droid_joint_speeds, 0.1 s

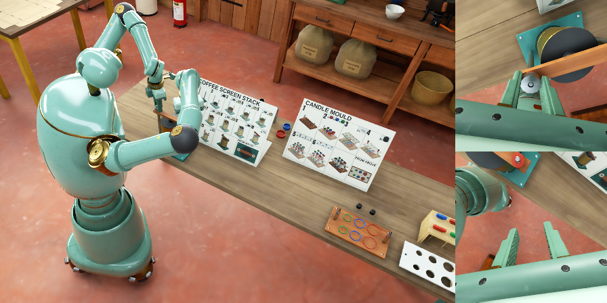R joints 135 31 -99 109 -95 108 -44, 427 -105 289, 0 0 -100, 100 -9 0, 40. L joints 149 29 -118 131 143 -76 112, 348 108 217, 1 0 -100, 12 -99 0, 29. Torso joints 256. Base. Camera 120 -1131 1290, 29 61 -74, 93 -37 7

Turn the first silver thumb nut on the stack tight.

[0.00, 0.01, 0.00, 0.02, 0.00, 0.00, 0.01, 0.64, -0.44, 0.14, 0.47, -0.01, -0.08, -0.46, -1.58, 1.00, 0.000, 0.000, 0.000, 0.00]
